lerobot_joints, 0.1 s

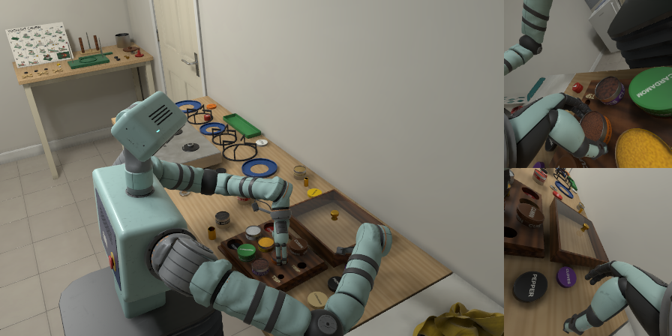R joints 51 58 -35 91 99 -74 8, 567 -243 92, 1 0 -100, 71 71 0, 69, tips 12 -2 104, 20 79 106, 6 80 105. L joints 59 23 -49 92 111 -94 -18, 405 -44 48, 0 0 -100, 38 92 0, 47, tips 13 -9 105, 20 -69 105, 5 -68 105. Torso joints 256. Base. Camera -120 -917 969, 39 77 -51, 88 -47 -4
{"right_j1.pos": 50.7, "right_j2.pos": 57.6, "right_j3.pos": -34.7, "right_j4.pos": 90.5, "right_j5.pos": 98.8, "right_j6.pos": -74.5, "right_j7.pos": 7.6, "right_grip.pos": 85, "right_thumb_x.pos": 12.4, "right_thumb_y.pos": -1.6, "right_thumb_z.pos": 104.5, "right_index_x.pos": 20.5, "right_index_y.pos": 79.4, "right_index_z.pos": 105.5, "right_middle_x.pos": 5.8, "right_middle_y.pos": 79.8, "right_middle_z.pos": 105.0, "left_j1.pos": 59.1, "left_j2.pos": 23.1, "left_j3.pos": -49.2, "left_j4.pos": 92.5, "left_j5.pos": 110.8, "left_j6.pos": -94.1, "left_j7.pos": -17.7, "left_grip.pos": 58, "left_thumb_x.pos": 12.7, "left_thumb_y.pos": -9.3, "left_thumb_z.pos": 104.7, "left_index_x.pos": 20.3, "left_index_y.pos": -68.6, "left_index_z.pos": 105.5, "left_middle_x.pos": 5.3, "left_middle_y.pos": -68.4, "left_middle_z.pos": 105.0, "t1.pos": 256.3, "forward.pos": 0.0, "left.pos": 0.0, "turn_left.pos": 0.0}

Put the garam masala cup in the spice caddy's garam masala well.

{"right_j1.pos": 50.7, "right_j2.pos": 57.5, "right_j3.pos": -34.7, "right_j4.pos": 90.5, "right_j5.pos": 98.8, "right_j6.pos": -74.5, "right_j7.pos": 7.6, "right_grip.pos": 85, "right_thumb_x.pos": 12.5, "right_thumb_y.pos": -1.9, "right_thumb_z.pos": 104.4, "right_index_x.pos": 20.4, "right_index_y.pos": 78.8, "right_index_z.pos": 105.4, "right_middle_x.pos": 5.8, "right_middle_y.pos": 80.0, "right_middle_z.pos": 105.0, "left_j1.pos": 59.0, "left_j2.pos": 22.9, "left_j3.pos": -49.2, "left_j4.pos": 92.2, "left_j5.pos": 110.6, "left_j6.pos": -94.0, "left_j7.pos": -17.9, "left_grip.pos": 65, "left_thumb_x.pos": 13.0, "left_thumb_y.pos": -6.5, "left_thumb_z.pos": 104.7, "left_index_x.pos": 20.4, "left_index_y.pos": -72.2, "left_index_z.pos": 105.4, "left_middle_x.pos": 5.4, "left_middle_y.pos": -72.1, "left_middle_z.pos": 105.0, "t1.pos": 256.3, "forward.pos": 0.0, "left.pos": -0.2, "turn_left.pos": 0.0}
